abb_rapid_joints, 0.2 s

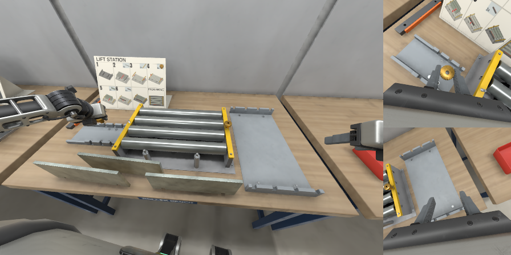R joints 9 69 7 135 -119 92 42, 400 -342 231, 55 -4 -83, -7 -100 0, 60. L joints 58 87 -76 108 -133 56 69, 454 501 120, 51 32 -80, 53 -85 0, 30. Torso joints 432. Base. Head 11 46. Camera 119 16 502, 68 14 -72, 20 -98 0
T_ROB_R: MoveAbsJ [9.2,68.6,6.6,134.9,-118.7,92.4,42.4], vmax, fine, tool0;
T_ROB_R: g_MoveTo 59.5;
T_ROB_L: MoveAbsJ [58.3,86.9,-75.5,107.9,-133.1,55.8,69.3], vmax, fine, tool0;
T_ROB_L: g_MoveTo 30.5;
Set_torso [431.8];
Set_base [0.0,0.0,0.0];
Set_head [11.5,45.9];

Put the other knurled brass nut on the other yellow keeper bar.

T_ROB_R: MoveAbsJ [9.2,68.6,6.7,134.8,-118.7,92.4,42.4], vmax, fine, tool0;
T_ROB_L: MoveAbsJ [64.2,81.9,-79.0,111.2,-134.4,60.8,70.2], vmax, fine, tool0;
T_ROB_L: g_MoveTo 0.0;
